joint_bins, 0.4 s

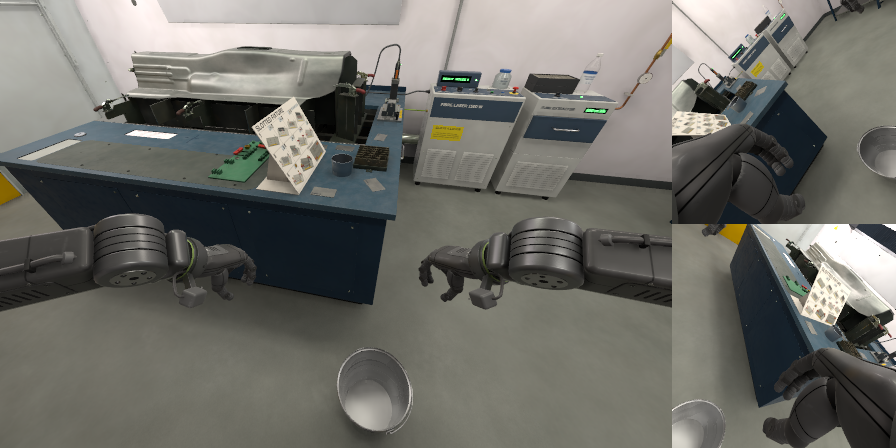R joints 121 70 -124 137 68 -50 45, 422 -186 935, 0 1 -100, 87 50 0, 28, tips 12 19 104, 20 59 105, 5 59 105, -8 34 56, -18 33 50. L joints 107 71 -108 137 68 -56 43, 423 182 937, 0 1 -100, -86 51 0, 28, tips 12 -19 104, 20 -60 105, 5 -60 105, -8 -34 56, -18 -33 50. Torso joints 651. Base. Head 0 40. Camera 137 0 1331, 76 0 -65, 0 -100 0

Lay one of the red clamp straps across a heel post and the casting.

128 128 128 128 128 128 128 88 128 128 128 128 128 128 128 128 128 128 128 128 128 128 128 128 128 128 128 128 128 128 89 128 128 128 128 128 128 128 128 128 128 128 128 128 128 128 128 155 221 106 128 128
